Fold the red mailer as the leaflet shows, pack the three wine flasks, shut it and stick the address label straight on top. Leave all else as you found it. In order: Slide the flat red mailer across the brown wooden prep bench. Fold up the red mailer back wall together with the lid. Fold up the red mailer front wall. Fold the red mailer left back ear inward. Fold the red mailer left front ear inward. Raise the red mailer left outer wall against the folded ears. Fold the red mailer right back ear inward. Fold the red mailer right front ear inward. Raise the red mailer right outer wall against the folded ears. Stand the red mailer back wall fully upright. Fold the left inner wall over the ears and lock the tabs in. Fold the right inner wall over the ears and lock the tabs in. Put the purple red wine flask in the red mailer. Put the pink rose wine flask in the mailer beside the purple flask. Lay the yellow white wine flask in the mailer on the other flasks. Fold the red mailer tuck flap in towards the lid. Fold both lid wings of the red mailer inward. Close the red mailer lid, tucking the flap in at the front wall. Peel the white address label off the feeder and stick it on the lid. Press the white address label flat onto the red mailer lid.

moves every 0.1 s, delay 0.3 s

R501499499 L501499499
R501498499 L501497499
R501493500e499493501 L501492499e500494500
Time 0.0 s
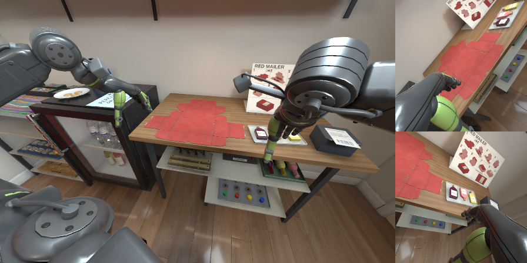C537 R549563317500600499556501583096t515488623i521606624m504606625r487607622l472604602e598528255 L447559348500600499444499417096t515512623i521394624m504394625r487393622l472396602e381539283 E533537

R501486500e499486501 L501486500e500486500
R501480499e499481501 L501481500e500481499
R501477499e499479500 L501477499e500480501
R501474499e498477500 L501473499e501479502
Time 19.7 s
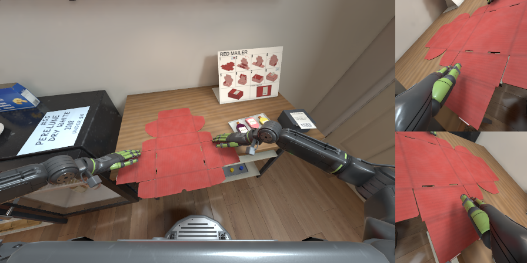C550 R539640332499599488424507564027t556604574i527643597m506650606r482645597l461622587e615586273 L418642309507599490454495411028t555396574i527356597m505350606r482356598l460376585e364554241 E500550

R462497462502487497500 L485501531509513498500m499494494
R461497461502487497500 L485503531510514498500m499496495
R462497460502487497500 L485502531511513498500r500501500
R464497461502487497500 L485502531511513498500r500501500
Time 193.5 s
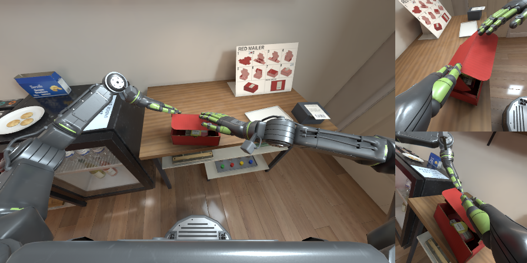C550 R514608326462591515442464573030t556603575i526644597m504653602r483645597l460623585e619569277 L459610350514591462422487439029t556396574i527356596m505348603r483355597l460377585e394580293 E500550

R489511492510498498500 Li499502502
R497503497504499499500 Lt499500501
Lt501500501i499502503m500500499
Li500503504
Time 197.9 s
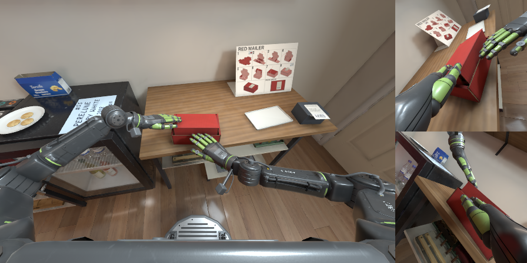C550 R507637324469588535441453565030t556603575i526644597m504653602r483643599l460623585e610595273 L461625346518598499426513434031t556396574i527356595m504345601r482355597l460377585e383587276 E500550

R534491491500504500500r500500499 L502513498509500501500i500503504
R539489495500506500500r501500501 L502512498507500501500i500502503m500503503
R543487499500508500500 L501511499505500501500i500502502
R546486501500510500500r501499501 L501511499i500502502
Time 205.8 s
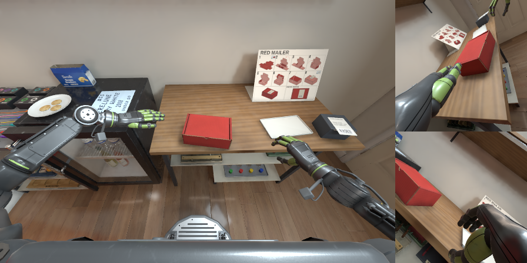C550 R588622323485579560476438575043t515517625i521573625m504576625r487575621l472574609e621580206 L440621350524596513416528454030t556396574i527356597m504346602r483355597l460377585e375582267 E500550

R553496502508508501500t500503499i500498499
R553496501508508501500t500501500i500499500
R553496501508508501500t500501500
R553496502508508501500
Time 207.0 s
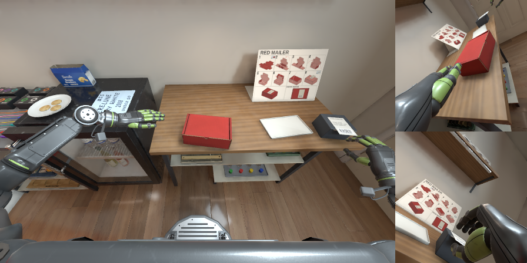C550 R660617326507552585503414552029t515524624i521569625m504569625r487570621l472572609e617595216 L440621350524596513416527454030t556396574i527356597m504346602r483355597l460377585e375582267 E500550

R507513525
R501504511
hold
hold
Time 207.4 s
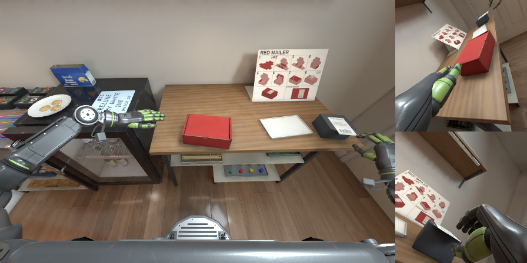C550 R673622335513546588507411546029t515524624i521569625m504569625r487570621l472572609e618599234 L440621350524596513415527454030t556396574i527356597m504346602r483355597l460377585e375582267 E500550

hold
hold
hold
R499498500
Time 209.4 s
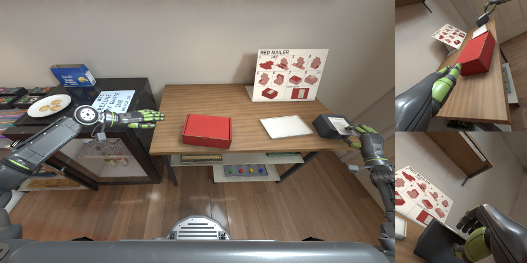C550 R674623346512547588506412546027t515526624i521568625m504568625r487569621l472571609e618598246 L440622350524596513416527454030t556396574i527356597m504346602r483355597l460377585e375582267 E500550

Rt500504500i500495500m500495500r500495500l500494500
Rt500504500i500494500m500495500r500495500l500494500
Rt500504500i500494500m500495500r500495500l501494500
Rt500504500i500499500m500497500r500495500l501494500
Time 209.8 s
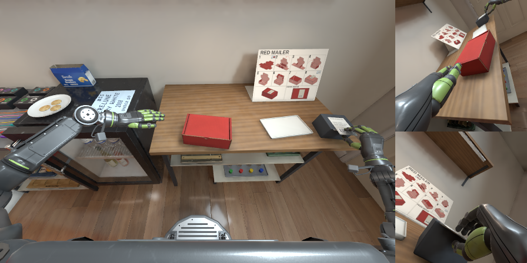C550 R674623346512547588506412546014t515531624i521561626m504561625r487562621l472563609e617598246 L440622350524596513416527454030t556396574i527356597m504346602r483355597l460377585e375582267 E500550

Rt500504500m500500499r500495500l500494500
Rt500504500m500501499r500495500
Rt500505500r500499500
Rt499505500r500500499
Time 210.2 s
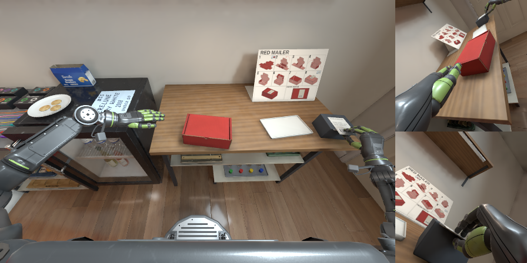C550 R674623346512547588506412546007t515536624i521559626m504559626r487556622l472555610e618598246 L440622350524596513416527454030t556396574i527356597m504346602r483355597l460377585e375582267 E500550

Ri500498499r500498499l500501500
Rt500503499i500495499m500499500r501498499
Rt501506497i500494498m500498499
hold
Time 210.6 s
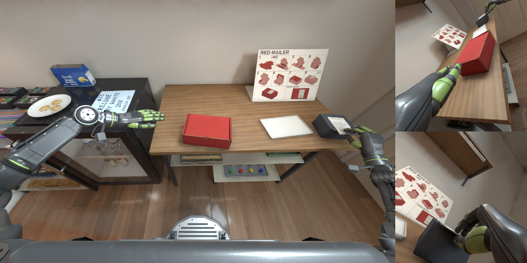C550 R674623346512547588506412546003t515541625i521559626m504560625r487557622l472554610e618598246 L440622350524596513416527454030t556396574i527356597m504346602r483355597l460377585e375582267 E500550

Rt500506498i499493498m500497499l500499500
Rt500507498i499492498
R500495498m501497500
R500489498t501509497i499491497m501497499
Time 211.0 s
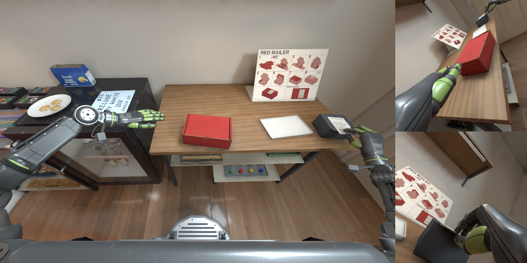C550 R674623347512547588506411546000t515543623i521558626m504559625r488556622l472554610e618598246 L440622350524596513416527454030t556396574i527356597m504346602r483355597l460377585e375582267 E500550

R500481498m500496499
R500473497t501510496i500491497r500498499
R500467497t501510496i500492497
R500462498m500496498
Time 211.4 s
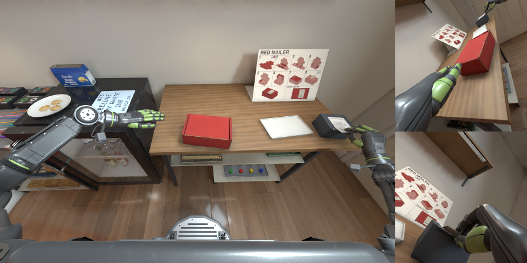C550 R674619346512547588506412546000t515545623i521555625m504557625r488555621l472553610e619597243 L440622349524596513416527454030t556396574i527356597m504346602r483355597l460377585e375582266 E500550

R494461499
R485463500
R472473500
R458485500
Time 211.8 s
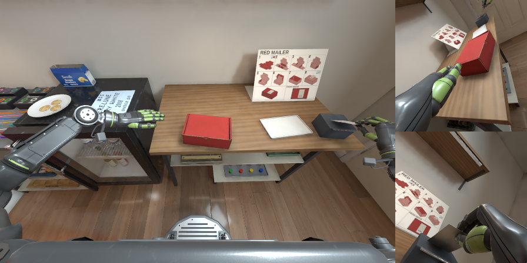C550 R673604346512547588506412546000t515545623i521555625m504557625r488554621l472553610e623591236 L440622350524596513416527454030t556396574i527356597m504346602r483355597l460377585e375582267 E500550

R449494500
R446497501
R445499501
R445500501
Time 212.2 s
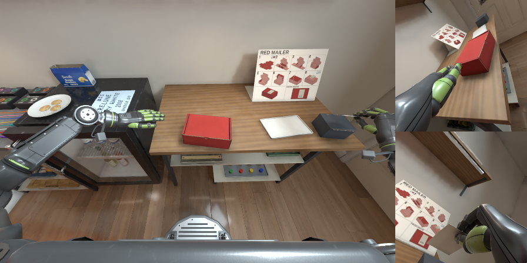C550 R656597347512547587506412547000t515545623i521555625m503557625r488554621l472553610e621593226 L440622350524596513416527454030t556396574i527356597m504346602r483355597l460377585e375582267 E500550

R446499501
R446499501
R445500501500500500500
R446499502
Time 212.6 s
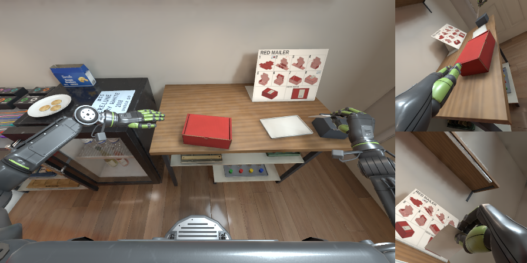C550 R633598348512547588506412546000t515545623i521555625m503557625r488554621l472553610e612604221 L440622350524596513416527454030t556396574i527356597m504346602r483355597l460377585e375582267 E500550

R446499502
R446500501
R446500501e470523508
R446500501e468521509
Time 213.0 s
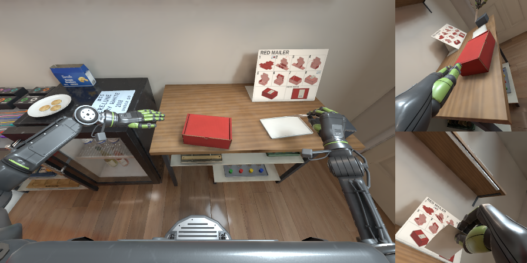C550 R609598349513547587507412546000t515545623i521555625m503557625r488554621l472553610e601616223 L440622350524596513416527454030t556396574i527356597m504346602r483355597l460377585e375582267 E500550

R447500501500500500500e464520510
R447500501e460519510
R447500501e457517510
R447500500e454515509
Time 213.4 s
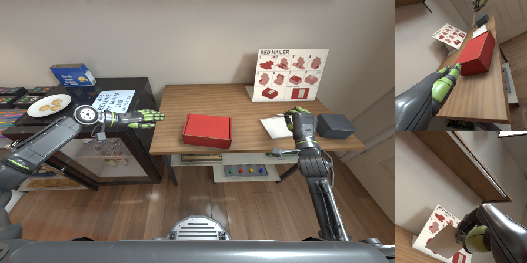C550 R585598350513547587507412546000t515545623i521555625m503557625r488554621l472553610e586626227 L440621350524596513416527454030t556396574i527356597m504346602r483355597l460377585e375582267 E500550

R447500500e457511508
R447500501e465506508
R447500501500500500500e473503508
R448500501t501509497m501496498e478502510
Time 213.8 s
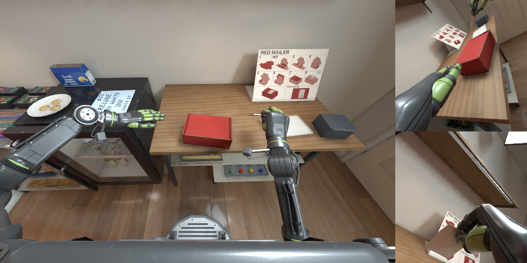C550 R562598351513547587507412546000t515545623i521555625m503557625r488554621l472553610e566632231 L440621350524596513416527454030t556396574i527356597m504346602r483355597l460377585e376582267 E500550

R448500501e482501512
R448500501e486500516
R448500500e489499520
R448500500e491498525
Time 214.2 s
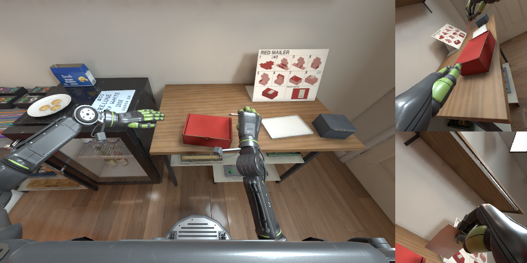C550 R538599352514547587507412546000t515545623i521555625m504556625r488554621l472553610e555633236 L440621350524596513416527454030t556396574i527356597m504346602r483355597l460377585e376582267 E500550

R461499500e494498523
R483499500e498499512
Re500499503
hold
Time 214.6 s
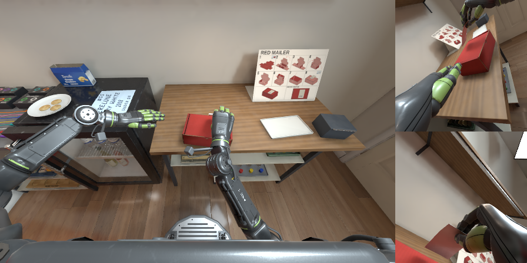C550 R517599352514547587507412546000t515545623i521555625m504556625r488554621l472553610e551633245 L441621350524596513416528454030t556396574i527356597m504346602r483355597l460377585e376582267 E500550

hold
hold
hold
R502500499
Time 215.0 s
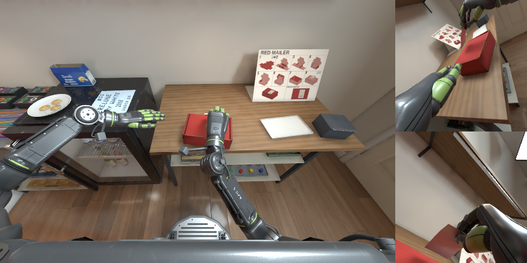C550 R516599353513547587507412547000t515545623i521555625m504556625r488554621l472553610e551633246 L441621350524596513416528454030t556396574i527356597m504346602r483355597l460377585e376582267 E500550

R503500498
hold
hold
hold
R502507500e510500503 L514500507499505500500
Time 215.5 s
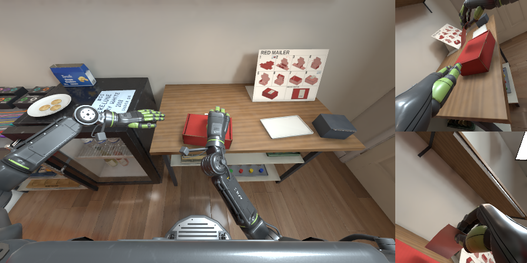C550 R516599352513547587507412546000t515545623i521555625m504556625r488554621l472553610e551633245 L441621350524596513416527454030t556396574i527356597m504346602r483355597l460377585e376582267 E500550

R504515501e518499506 L526500514499511500500
R505516500e517499504 L532501518499513501500
R503513497500501500500e513499502 L531501518499512501500
R500511494e513499502 L531500516498512501500
R499510492e515498503 L530500516498512500500
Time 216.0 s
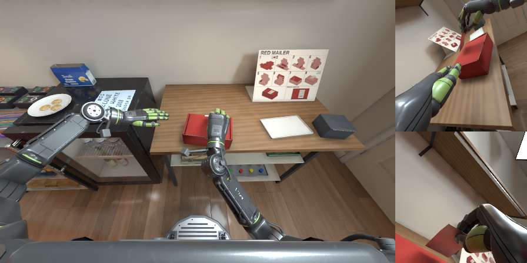C550 R517604353513547587507412546000t515545623i521555625m504556625r488554621l472553610e558632247 L448622354525596509411527463030t556396574i527356597m504346602r483355597l460377585e384586277 E500550

R499512491e516498504 L530501516499512500500
R500513492e516497505 L531501517499512501500
R500513493e515497505 L531501517499513501500
R500512494e510498501 L532501515499512500500
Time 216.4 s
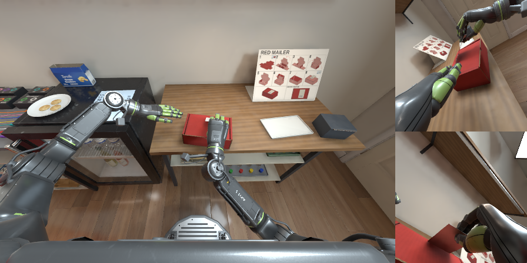C550 R517609350514547587507412546000t515545623i521555625m504556625r488554621l472553610e564632248 L461623361526597502405526480030t556396574i527356597m504346602r483355597l460377585e398588292 E500550

R501508496 L536504505
L540507496500502501500
L538508491
R500498500 L533507492
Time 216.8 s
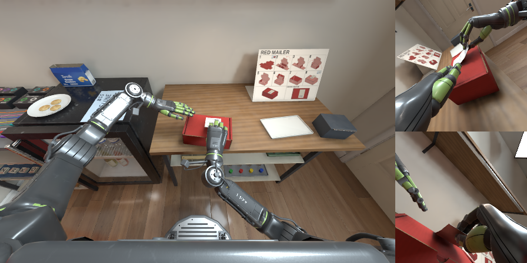C550 R516615347514547587507412547000t515545623i521555625m504556625r488554621l472553610e567631248 L475624367525597495403525496030t556396574i527356597m504346602r483355597l460377585e414586303 E500550

L525507494
L517507496
R500500500 L509508497
L504510497
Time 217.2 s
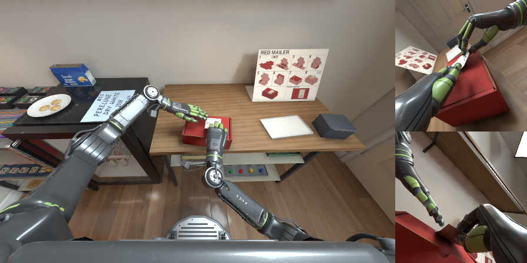C550 R516615348514547587507412547000t515545623i521555625m504556625r488554621l472553610e567631248 L490628365524597495403524497030t556396574i527356597m504346602r483355597l460377585e421589304 E500550

R500499500 L500511498
L499510498
L500507498
Lm500502502
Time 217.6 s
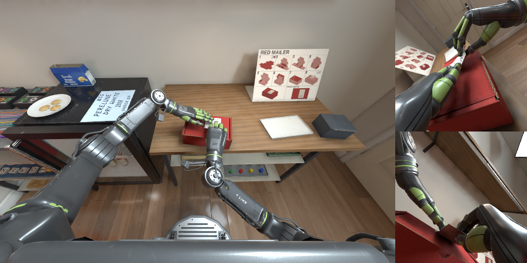C550 R516616348514547587507412547000t515545623i521555625m504556625r488554621l472553610e567631248 L494632363524597495403524497030t556396574i527356597m504346601r483355597l460377585e422591303 E500550

hold
Lm500503503r500503503
Li501502502
Lm500504505r500504504
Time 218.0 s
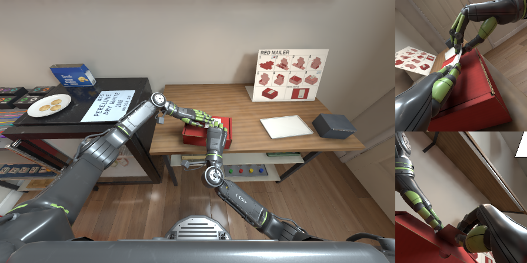C550 R516616348514547587507412547000t515545623i521555625m504556625r488554621l472553610e567631249 L494633364526596496403526497032t556396574i526355595m504344599r483353595l460377585e423592303 E500550

Li501502502
R500498500 Li500503502m500505505
Li500503503m500505505
Lm500505506r499504504
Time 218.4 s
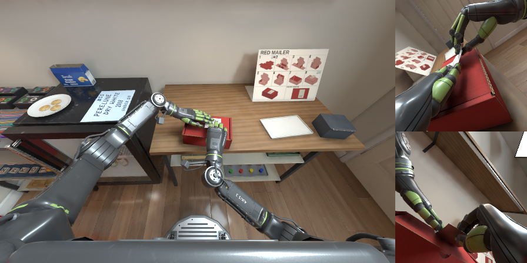C550 R516616348514547587507412547000t515545623i521555625m504556625r488554621l472553610e567631249 L494633364526596496404526497031t556396574i527355595m504344599r483354596l460377585e423592303 E500550

Li501501501m500505505r499504505
Li501502502m500505506
Rt501504499i500496499m500498499 L498505498m500505506r500504505
R500497501t500499500i500499500m500499500 L498507498i501501502m500505506
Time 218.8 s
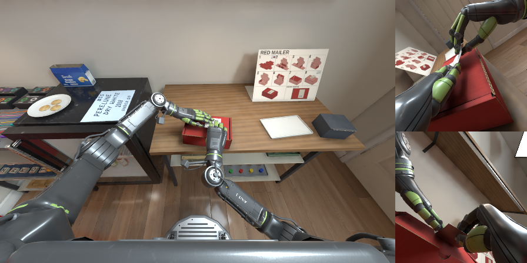C550 R516615348514547587507412547000t515545623i521555625m504556625r488554621l472553610e567631249 L494633364527596496404527497030t556396574i527356596m504345600r482355596l460377585e423592303 E500550

R500496502t500498500i500502500m500502500r500502500l500502500 L498508499m500506507
R500495502t500496500i500504500m500504500r500505500l500505500 L499508498499500503500i500502503
R500495501t500487500i500511500m500511500r500510500l499513500 L499507498i500503504m499507508
R500495501t500485500i500508500m500507500r500509501l500512500 Lr499505506
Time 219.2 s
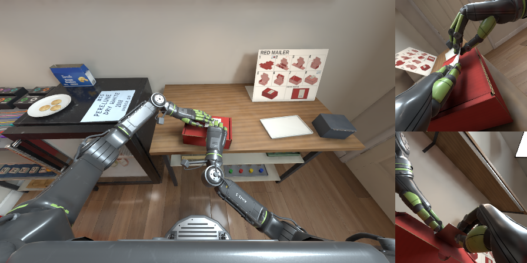C550 R516615349514547587507412547000t515543624i521556626m504557625r488555621l472554610e567631250 L494634364527596496404527497031t556396574i527356595m505345600r483354596l460377585e423592303 E500550

R501495501t501486500l501507500 Li500503504m499508508
R501495502t501490500l501503500 Li500502502
Li500504503m499508509
R500498500t501498500 Li500504503m499508509r500505506
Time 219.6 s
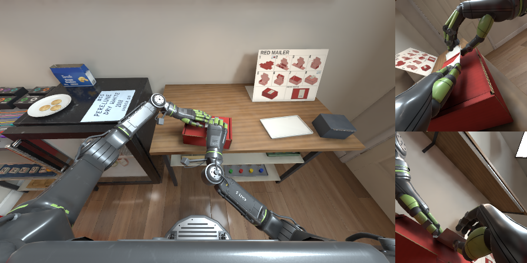C550 R516613350514547587507412547023t514527624i521565625m504565625r488565621l472566610e567631251 L494634364528596496404528497031t556396574i527356597m505345600r482354597l460377585e423593303 E500550

Rt501501500m500500501 Li500502502
Rt501503500 Lm499509509r500506506
Rt501504500 Lr500507507
Rt501504500 Li499502503
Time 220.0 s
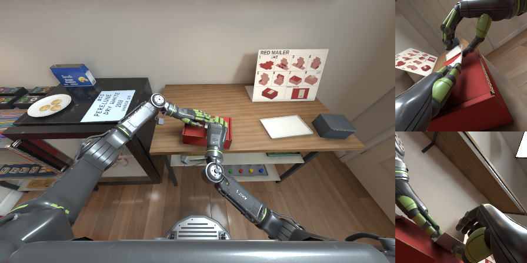C550 R516612350514547587507412547028t515522624i521565625m504566625r488565622l472567610e566631251 L494634364528596496404528497030t556396574i527357597m505346601r482354597l460377585e423593303 E500550

Rt501504500 Lr499505505
R500500499 Li499501502
R500500497t501503500 Li500501501
R499499494 Li500503503m499509509
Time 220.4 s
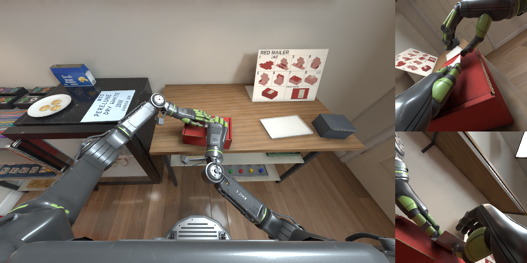C550 R516612350514547587507412547024t515526624i521565625m504566626r488565622l472567610e566631251 L494634364529596496404528497029t556396574i527357598m504346602r482355598l460377585e423593303 E500550

R499499493t501502500 Li500502501r500505505
R499499493 Li501501500
R500498500t501503500 L500499499500500500500r500504504
Rt500504500 Li501500499
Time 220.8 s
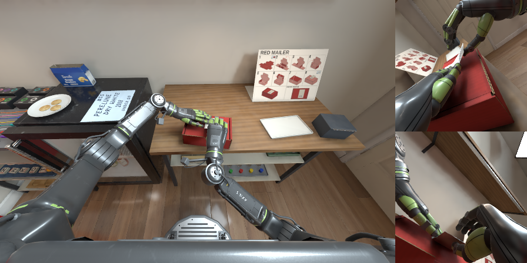C550 R516613349514547587507412547023t515527625i521565625m504566626r488565622l472567610e566631250 L494633364529596496404529497029t556396574i526358599m504347602r482356598l460377585e423593303 E500550

Rt500503500 Li501499497m499507507r500503503
Li501497496m499505505r500501501
Li501497495r500499500
Rt500500499 Li501497495m499504504
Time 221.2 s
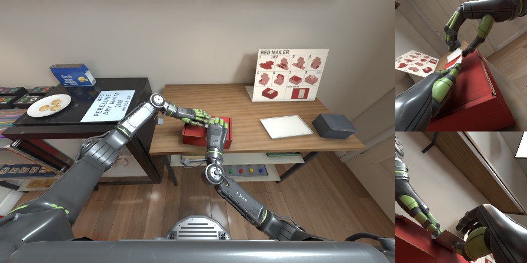C550 R516612349514547587507412547020t515530625i521565625m504565626r488565622l472567610e566631250 L495633364531595496405531498026t556396574i526360601m504350605r482359601l460377585e423593302 E500550

Rt500499499 Li501497495m499503504r500499499
R500499501 L498504499499500504500i500497496m499503503r500499498
R500499503t500498500 L497509499499499507500m499503503
R501499504 L496512498499499508500m499504504
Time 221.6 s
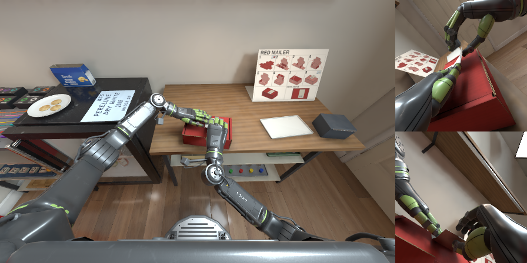C550 R516612349514547587507412547020t515530624i521565625m504565626r488565622l472567610e566631250 L495633364530595496405530498027t556396574i527359600m504349605r482357600l460377585e423593302 E500550

R501499504 Li500499497m499505506r500501501
R501499504 L498510499498500506500i500500498
R501499502 L499509499i500503502m499507508r500502503
Li500501499m498507508
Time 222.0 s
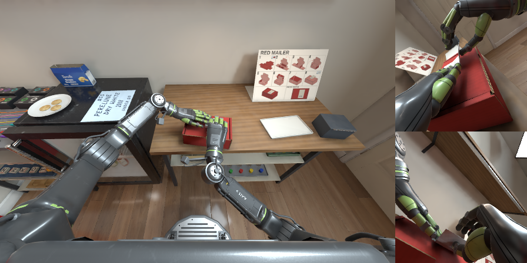C550 R516612351514547587507412546022t515528624i521565625m504565626r488565622l472567610e566631252 L494634364527596497404527497031t556396574i527356596m505344599r482353595l460377585e423593303 E500550

Li499504502r500503504
Li499501498m498508509r500504505
Li500501498m498509510
Rt501501501 Li500501499m498510511r499505506
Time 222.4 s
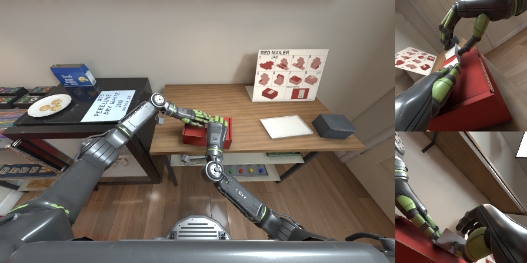C550 R517612352514547587507412547022t515528624i521565625m504565626r488565622l472567610e566631252 L494634364527596496404527497032t556396574i527355595m505343598r483352594l460377585e423593303 E500550

R501500500 Li500500499m497511512
Li500501503m497512512r499506507
Lm497512513
Li500502504m497513513r500507507
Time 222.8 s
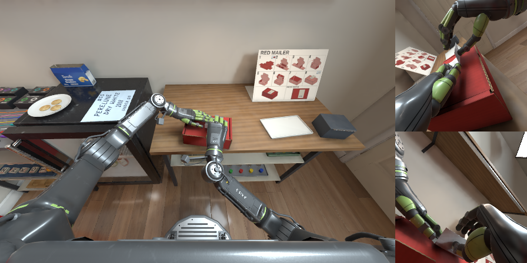C550 R517612352514547587507412547022t515528625i521565625m504565626r488565622l472567610e566631252 L494634364527596496404527497031t556396574i527356593m505344598r482352594l460377585e423593303 E500550

Li500501502r500507507
Li500501502m498514514r500508508
R501499498t500500499 Li500501502
R500499496
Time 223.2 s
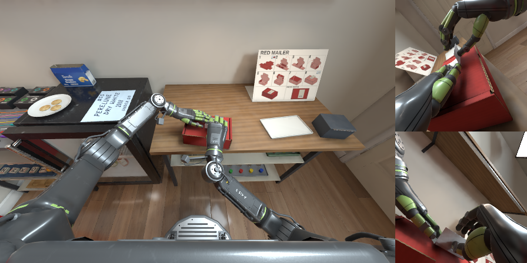C550 R517612352514547587507412547021t515529625i521565625m504565626r488565622l472567610e566631252 L494634364527596497404527497031t556396574i526357596m504345600r482354596l460377585e423593303 E500550

R500500494 Lm497514514r500507508
R500500494t500499500 Lr500508508
R500499495 Li501501501m497514514r500508508
R500499495 Lm497515514r500507508
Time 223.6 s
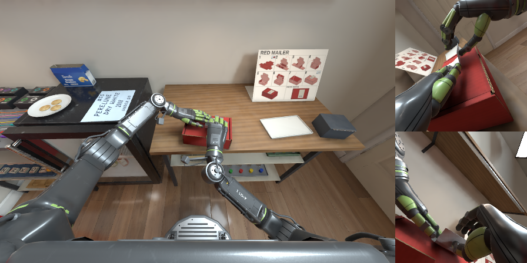C550 R516612350514547587507412547022t515528624i521565625m504565626r488565622l472567610e566631251 L494634364527596497404527497030t556396574i526356596m505346600r482355596l460377585e423593303 E500550

R500499494 Lr500508509
R500499501t499502499 L500499500500500500500i501501502r500507508
R500498502
Li500500501m498512511r500506505
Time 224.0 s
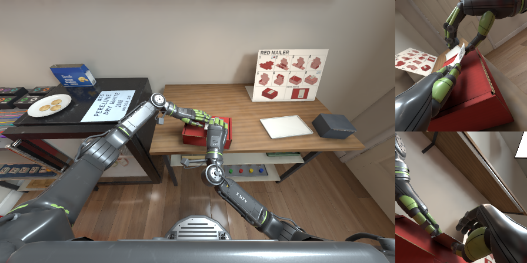C550 R516613348514547587507412547024t516526625i521565625m504565626r488565622l472567610e567631249 L494633364528596497404528498030t556396574i527356596m505346601r482355598l460377585e423593303 E500550

Rt499501500 Li500499498m499508508r500505504
Li500498497m499508507r501503503
Li500498498m499506505r501502502
L498506499499499504500m499505505r501501501
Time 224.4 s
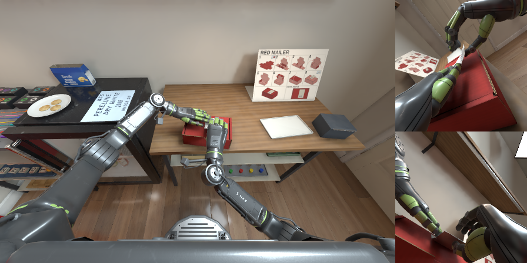C550 R516612349514547587507412547021t515529624i521565625m504565626r488565622l472567610e566631249 L495632364531595497405531498027t556396574i527358599m503352608r482361603l460377585e423593303 E500550

R501499502 L497512498498499507500m499506506r500500501
R501499504 L496516497496499510500i500498498m499506506r500499500
R501499505t499499501 L498515497m498508507r500501501
R502500505 Lm498508508r500506506
